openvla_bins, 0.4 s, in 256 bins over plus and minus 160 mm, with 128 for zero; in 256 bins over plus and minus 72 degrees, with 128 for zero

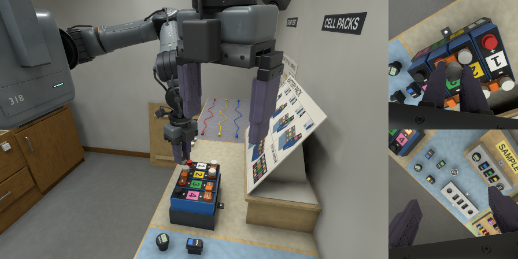R 36 -16 271, 5 86 50, 73 31 -61, 94. L -39 89 676, 1 89 45, 77 -30 57, 23. Base. Camera 563, -2 -89 -45

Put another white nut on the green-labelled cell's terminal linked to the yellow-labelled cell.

128 128 128 128 128 128 255 128 160 121 128 102 114 40 128 128 128
